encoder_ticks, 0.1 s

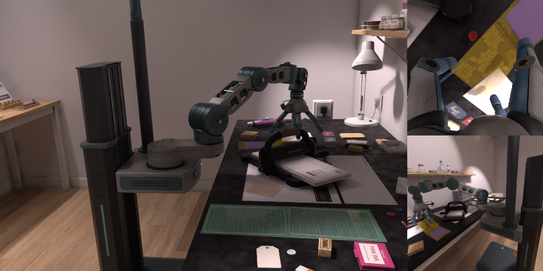R joints -7 -40 55 45 -3 79 -43, 575 415 64, 0 1 -100, -6 100 1, 111, tips 0 -65 158, 113 0 147, 0 65 157, -112 0 148. Torso joints 471. Base. Camera 418 -1303 534, -15 95 -27, 99 15 -5
1963,1591,2679,2561,2019,2946,1558,111,0,-65,158,113,0,147,0,65,157,-112,0,148,471,0,0,2048

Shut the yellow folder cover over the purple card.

1981,1559,2648,2565,2012,2974,1578,96,0,-61,158,113,0,147,0,60,157,-111,0,148,471,0,0,2048
